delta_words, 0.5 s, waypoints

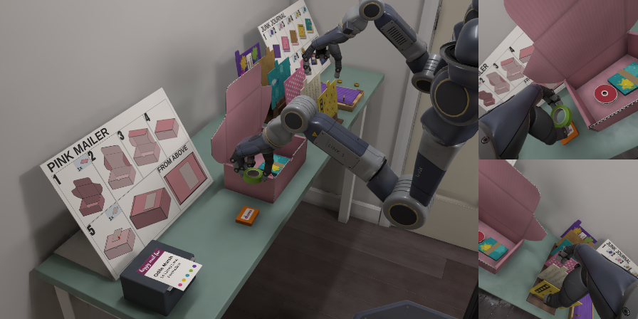R 242 571 1326, 0 100 0, -88 0 47, 74, tips 15 2 124, 24 91 125, 6 91 126, -10 41 66, -21 39 59. L 32 702 990, -1 100 1, 88 2 -48, 40, tips 15 -18 124, 24 -73 125, 6 -74 125, -10 -42 56, -22 -41 51. Base. Camera 815, 0 56 83, 100 1 0

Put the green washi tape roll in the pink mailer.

R open 1t500500500i500500500m500501500r500500500l500500500 L right 28 down 6 away 111 tipaway 0 close 14t501480496i499510498m500510497r500498499l500499500 B500499500
